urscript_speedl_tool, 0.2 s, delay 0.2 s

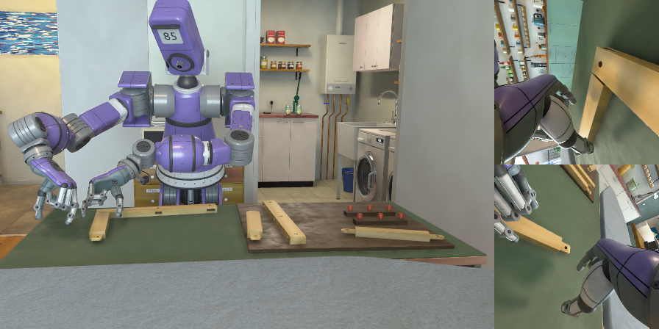R -459 316 1067, -15 96 -25, 98 10 -19, 42, tips 15 8 124, 15 86 125, 6 43 74, -10 40 66. L -388 342 1198, 10 65 -75, 99 0 13, 51, tips 15 -2 125, 15 -92 125, 6 -43 74, -10 -40 66. Base. Camera 1243, 0 17 99, 100 -1 0

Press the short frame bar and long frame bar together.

speedl(in_tool([0.000, 0.000, 0.000, 0.00, 0.00, 0.00]), a=5) # right
rq_move(144) # right
set_thumb([0.000, 0.000, 0.000]) # right
set_index([0.000, 0.000, 0.000]) # right
set_middle([0.000, 0.000, 0.000]) # right
set_ring([0.000, 0.000, 0.000]) # right
speedl(in_tool([0.034, -0.004, 0.043, -0.15, -0.01, -0.13]), a=5) # left
rq_move(144) # left
set_thumb([0.000, -0.008, 0.000]) # left
set_index([0.000, 0.019, 0.000]) # left
set_middle([0.000, 0.000, 0.000]) # left
set_ring([0.000, 0.000, 0.000]) # left
set_base([0.000, 0.000, 0.00])
